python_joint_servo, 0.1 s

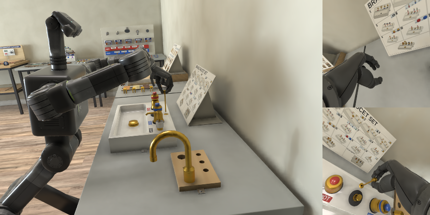R joints 112 -5 -90 84 69 -89 90, 476 148 205, 2 1 -100, 100 -1 2, 7, tips 15 35 125, 24 58 126, 6 56 125, -10 43 56, -22 42 51. L joints 126 89 -113 100 70 -68 37, 463 542 151, 0 0 -100, -92 -39 0, 29, tips 15 -25 125, 23 -69 125, 7 -69 125, -10 -40 66, -21 -39 60. Torso joints 239. Base. Camera 367 -1003 519, 7 94 -33, 99 -10 -6
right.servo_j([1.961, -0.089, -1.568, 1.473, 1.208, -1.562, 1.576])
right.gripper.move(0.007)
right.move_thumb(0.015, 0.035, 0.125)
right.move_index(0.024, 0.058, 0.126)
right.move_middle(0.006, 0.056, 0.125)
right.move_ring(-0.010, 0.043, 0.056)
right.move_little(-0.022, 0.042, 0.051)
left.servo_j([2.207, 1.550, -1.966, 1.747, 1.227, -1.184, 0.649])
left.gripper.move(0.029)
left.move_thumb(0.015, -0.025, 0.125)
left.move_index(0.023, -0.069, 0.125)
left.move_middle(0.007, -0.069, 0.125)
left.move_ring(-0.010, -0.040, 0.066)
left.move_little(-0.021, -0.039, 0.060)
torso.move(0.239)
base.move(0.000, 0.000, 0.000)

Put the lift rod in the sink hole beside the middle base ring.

right.servo_j([1.949, -0.086, -1.575, 1.485, 1.194, -1.555, 1.589])
right.gripper.move(0.000)
right.move_thumb(0.017, 0.045, 0.122)
right.move_index(0.023, 0.051, 0.124)
right.move_middle(0.006, 0.053, 0.124)
right.move_ring(-0.010, 0.042, 0.057)
left.move_index(0.023, -0.068, 0.125)
left.move_ring(-0.010, -0.041, 0.065)
